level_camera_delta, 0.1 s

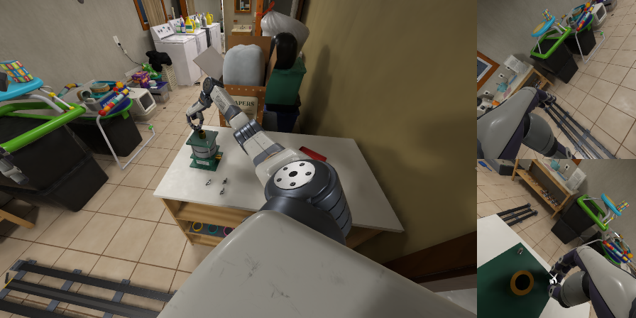R -214 473 692, 0 100 0, -100 0 -2, 8, tips 15 34 124, 25 58 125, 7 56 125, -10 42 56, -22 42 51. L -487 256 225, 0 100 0, 85 0 -52, 96, tips 15 12 123, 21 -106 124, 4 -106 125, -13 -107 122, -28 -104 102. Base. Head -58 46. Camera 661, 0 72 70, 100 0 0

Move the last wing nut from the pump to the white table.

R500487499500487500492t501512496i498493497m500495498r500500500l501499501 L500500500 B500500500
